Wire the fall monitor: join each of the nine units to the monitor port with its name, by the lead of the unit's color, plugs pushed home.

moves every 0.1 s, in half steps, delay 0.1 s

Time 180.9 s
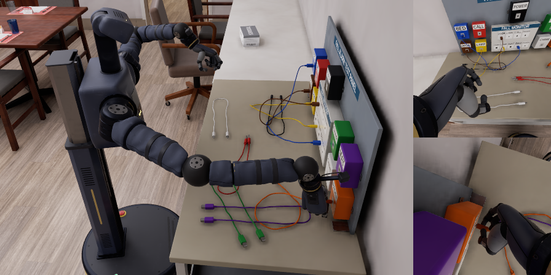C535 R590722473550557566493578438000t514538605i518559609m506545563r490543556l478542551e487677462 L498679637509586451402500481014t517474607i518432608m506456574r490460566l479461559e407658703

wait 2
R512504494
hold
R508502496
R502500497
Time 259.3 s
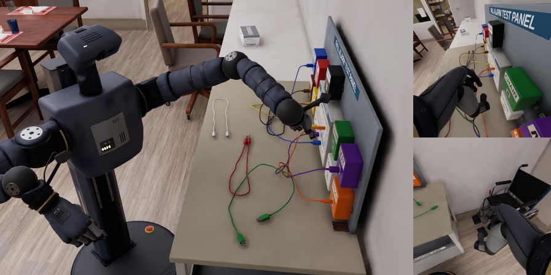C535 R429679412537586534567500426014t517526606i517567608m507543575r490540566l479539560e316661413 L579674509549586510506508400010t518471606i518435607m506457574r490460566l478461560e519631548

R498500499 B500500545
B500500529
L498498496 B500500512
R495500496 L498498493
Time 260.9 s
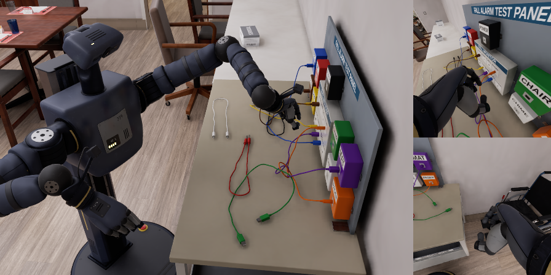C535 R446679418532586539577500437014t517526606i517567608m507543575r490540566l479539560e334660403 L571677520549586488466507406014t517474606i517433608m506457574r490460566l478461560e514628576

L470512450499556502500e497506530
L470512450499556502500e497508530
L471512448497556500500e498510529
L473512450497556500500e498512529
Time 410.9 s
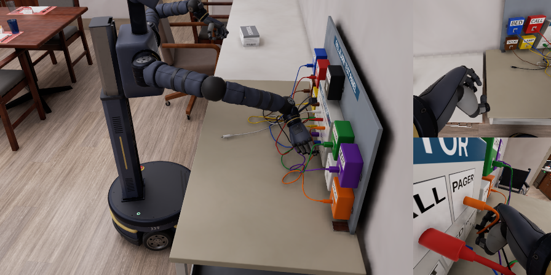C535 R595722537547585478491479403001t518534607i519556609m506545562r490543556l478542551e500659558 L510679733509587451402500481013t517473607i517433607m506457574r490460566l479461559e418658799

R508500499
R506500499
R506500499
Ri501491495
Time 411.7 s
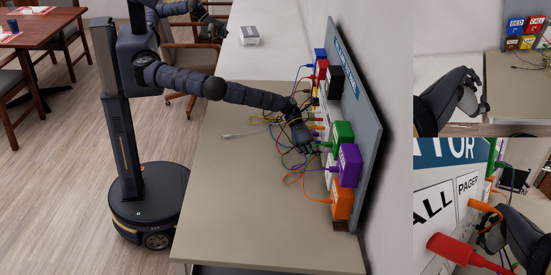C535 R597722536547585477490479403002t517534606i523556610m506545562r490543556l478542551e502660560 L510679733509587451402500481013t517473607i517433607m506457574r490460566l479461559e418658799

R506498505t502514493i497486490
R505498504
hold
hold
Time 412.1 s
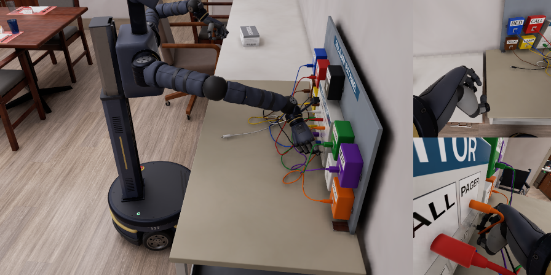C535 R597722536548585477491479403001t515535606i520557610m506545562r490543556l478542551e502660560 L510679733509587451402500481013t517473607i517433607m506457574r490460566l479461559e418658799

hold
hold
hold
hold
R500500500
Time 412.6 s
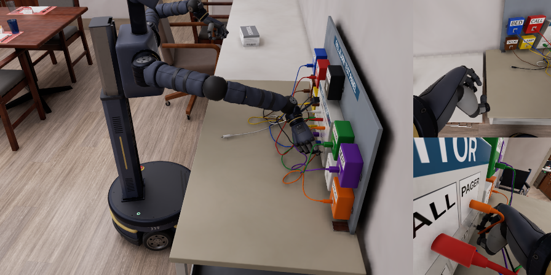C535 R597722537548585477491479403001t515535606i519557610m506545562r490543556l478542551e502660560 L510679733509587451402500481013t517473607i517433607m506457574r490460566l479461559e418658799

R494500501
R487500500
R482500501t503512494i502487492
R479498502
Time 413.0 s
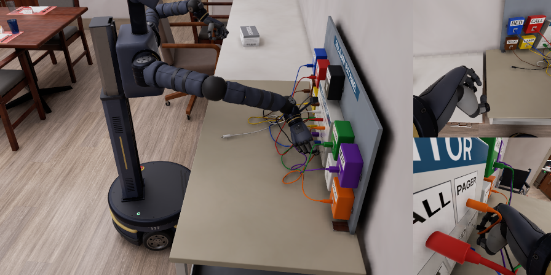C535 R596722537548585478491479403001t516535606i519556610m506545562r490543556l478542551e501659559 L510679733509587451402500481013t517473607i517433607m506457574r490460566l479461559e418658799

R480498500
R484500501t503508496i502491494
Rt503506497i502492495
R497500500
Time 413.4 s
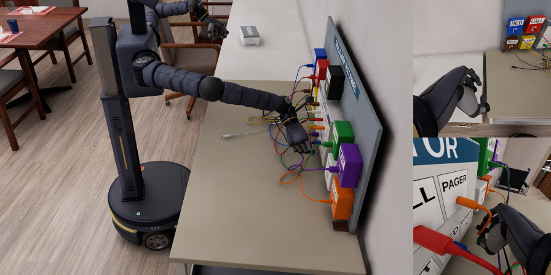C535 R592722537548585478491479403001t516534607i518556609m506545562r490543556l478542551e498658555 L510679733509587451402500481013t517473607i517433607m506457574r490460566l479461559e418658799

Rt502507497
hold
hold
Rt501508496
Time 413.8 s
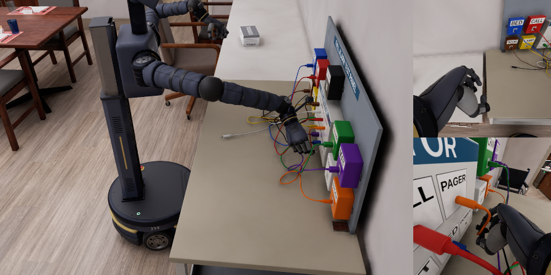C535 R592722537548585477491479403001t517534607i519556609m506545562r490543556l478542551e498658555 L510679733509587451402500481013t517473607i517433607m506457574r490460566l479461559e418658799

Ri501491495
hold
Rt502509496
hold
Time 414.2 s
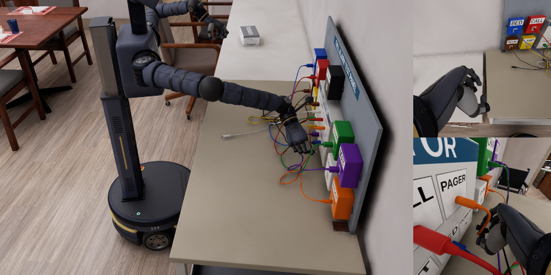C535 R592722537548585477491479403001t517534607i518556609m506545562r490543556l478542551e498658555 L510679733509587451402500481013t517473607i517433607m506457574r490460566l479461559e418658799

hold
hold
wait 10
R506500499
R513500500
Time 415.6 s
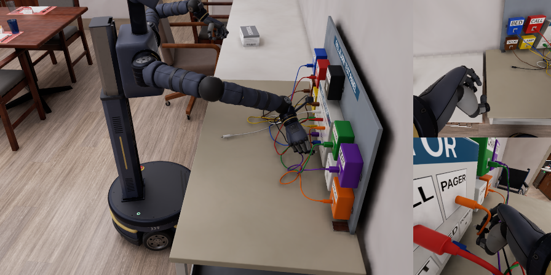C535 R592722537548585477491479403001t517534607i518556609m506545562r490543556l478542551e498658555 L510679733509587451402500481013t517473607i517433607m506457574r490460566l479461559e418658799

R516502499
R516502499500498500500
R513500500
R511500498
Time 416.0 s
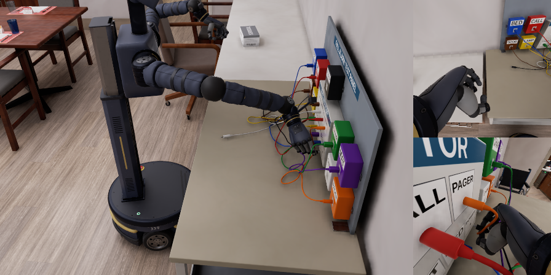C535 R595722537548585478492479403001t517534607i518556609m506545562r490543556l478542551e500659558 L510679733509587451402500481013t517473607i517433607m506457574r490460566l479461559e418658799

R508500499
R507500498
R506500499
R506500499
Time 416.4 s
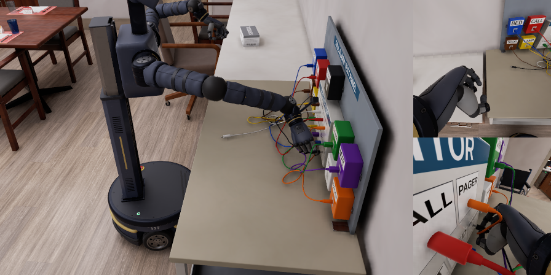C535 R597722537548585478491479403001t517534607i518556609m506545562r490543556l478542551e501660559 L510679733509587451402500481013t517473607i517433607m506457574r490460566l479461559e418658799

R506500499
R507498500t502508496i502492495
Rt502509496i502490495
Rt502510495i502489493
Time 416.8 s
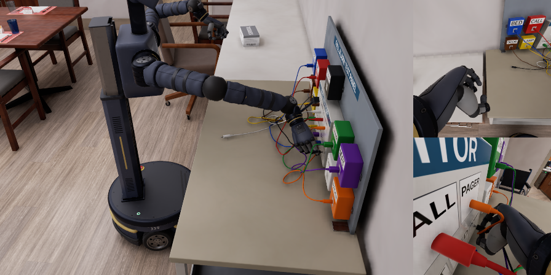C535 R597722537548585478491479403001t517534607i519556609m506545562r490543556l478542551e502660560 L509679733509587451402500481013t517473607i517433607m506457574r490460566l479461559e418658799

Rt502512494i502488492
R503500500t502513494i503487492
Rt502514493i503486491
hold
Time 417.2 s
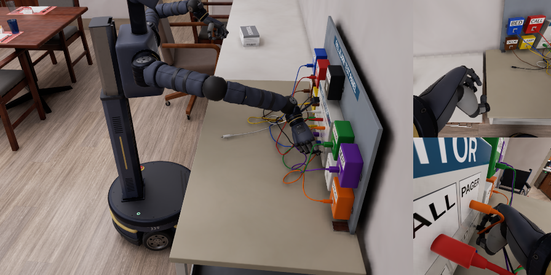C535 R598722536548585478491479403001t516534607i519556609m506545562r490543556l478542551e502660560 L510679733509587451402500481013t517473607i517433607m506457574r490460566l479461559e418658799

hold
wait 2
R494500501
R485500504498500499500
R479500504
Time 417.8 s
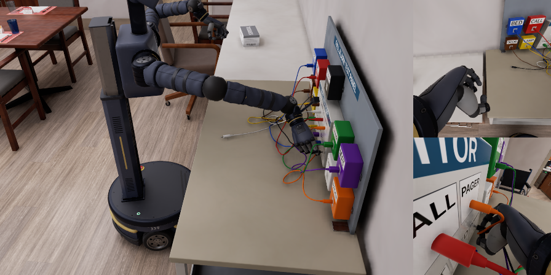C535 R597722537548585478491479403001t516534607i518556609m506545562r490543556l478542551e501660560 L510679733509587451402500481013t517473607i517433607m506457574r490460566l479461559e418658799

R479500502t502510495i502489494
R480500500t502507497i502492496
R484500501
R492500501
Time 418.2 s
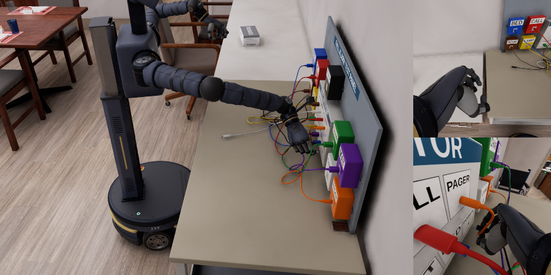C535 R593722537548584477491479403001t516534607i518556609m506545562r490543556l478542551e499658556 L510679733509587451402500481013t517473607i517433607m506457574r490460566l479461559e418658799

hold
R499500502
hold
hold
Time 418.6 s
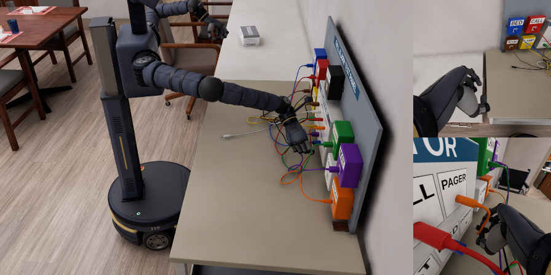C535 R592722538548585477491479403001t517534607i520556609m506545562r490543556l478542551e498658555 L510679733509587451402500481013t517473607i517433607m506457574r490460566l479461559e418658799

hold
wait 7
R507500498501504498500
R512502497502508497500
R517502498501508496500
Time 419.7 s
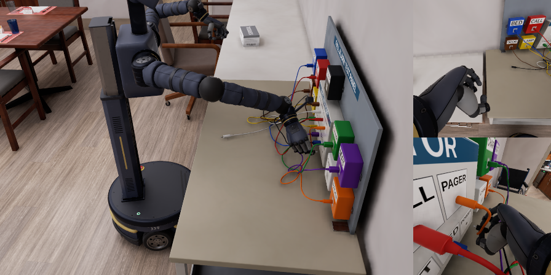C535 R593722537548584477489479403001t517534607i520556609m506545562r490543556l478542551e498658556 L510679733509587451402500481013t517473607i517433607m506457574r490460566l479461559e418658799

R517500498501506496500
R513500500
R510502497
R508500499
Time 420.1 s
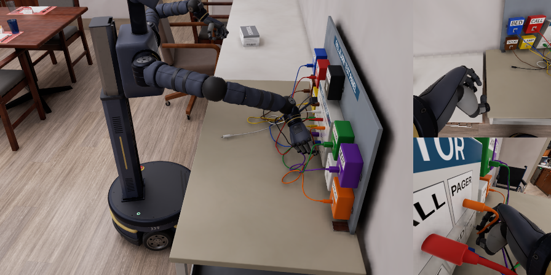C535 R596722537549583476485480403001t517534607i520556609m506545562r490543556l478542551e501660559 L510679733509587451402500481013t517473607i517433607m506457574r490460566l479461559e418658799

R508500499
R507500498
R506500499
R506498499t502509496i501491495
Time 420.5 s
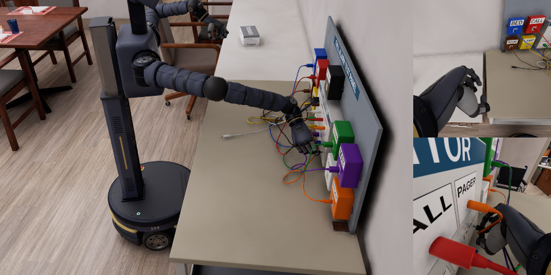C535 R597722536549583476485480403001t517534607i520556609m506545562r490543556l478542551e502661561 L510679733509587451402500481013t517473607i517433607m506457574r490460566l479461559e418658799

R506498499t502510495i501490493
R506500499t502511495i501489493
Rt502513494i501488492
Rt503514493i503487491
